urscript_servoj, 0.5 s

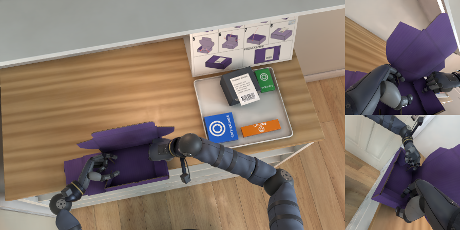R joints 52 22 -58 94 61 -71 -22, 522 4 849, 10 -8 -99, 22 97 -5, 14, tips 15 27 123, 15 69 125, 6 43 71, -10 41 64, -22 39 58. L joints 9 16 9 89 88 -68 9, 533 174 860, -6 -97 -22, -100 5 2, 26, tips 20 -17 124, 18 -73 126, 7 -43 72, -10 -41 65, -22 -39 58. Torso joints 664. Base. Camera 253 39 2115, 31 -9 -95, -25 -97 1
servoj([0.9040, 0.3811, -1.0190, 1.6484, 1.0653, -1.2457, -0.3775]) # right
rq_move(217) # right
set_thumb([0.015, 0.027, 0.123]) # right
set_index([0.015, 0.069, 0.125]) # right
set_middle([0.006, 0.043, 0.071]) # right
set_ring([-0.010, 0.041, 0.064]) # right
set_little([-0.022, 0.039, 0.058]) # right
servoj([0.1552, 0.2788, 0.1572, 1.5457, 1.5398, -1.1820, 0.1545]) # left
rq_move(187) # left
set_thumb([0.020, -0.017, 0.124]) # left
set_index([0.018, -0.073, 0.126]) # left
set_middle([0.007, -0.043, 0.072]) # left
set_ring([-0.010, -0.041, 0.065]) # left
set_little([-0.022, -0.039, 0.058]) # left
set_torso([0.664])
set_base([0.000, 0.000, 0.0000])

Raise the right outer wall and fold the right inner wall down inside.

servoj([0.9077, 0.3777, -1.0247, 1.6377, 1.0603, -1.2588, -0.3706]) # right
rq_move(255) # right
set_thumb([0.016, 0.033, 0.122]) # right
set_index([0.016, 0.061, 0.123]) # right
set_ring([-0.010, 0.041, 0.063]) # right
set_little([-0.021, 0.039, 0.057]) # right
servoj([0.1612, 0.2745, 0.1576, 1.5089, 1.5449, -1.1860, 0.1404]) # left
rq_move(182) # left
set_thumb([0.015, -0.017, 0.124]) # left
set_index([0.015, -0.076, 0.125]) # left
set_middle([0.007, -0.044, 0.072]) # left
set_little([-0.021, -0.040, 0.058]) # left
set_base([0.000, 0.000, 0.0001])
